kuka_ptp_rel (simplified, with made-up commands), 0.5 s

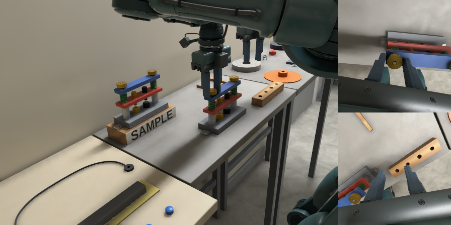R joints 114 48 -119 120 -82 73 91, 386 -190 151, 0 0 -100, -39 -92 0, 39. L joints 102 27 -109 114 -85 73 -104, 377 71 128, 0 0 -100, -14 -99 0, 35. Torso joints 442. Base. Camera -59 717 456, 61 -65 -45, -75 -66 -7

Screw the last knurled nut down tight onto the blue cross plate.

L: PTP_REL {A1 1.33, A2 0.57, A3 1.23, A4 0.35, A5 1.73, A6 1.35, A7 -0.46}
L: GRIP(39.4)
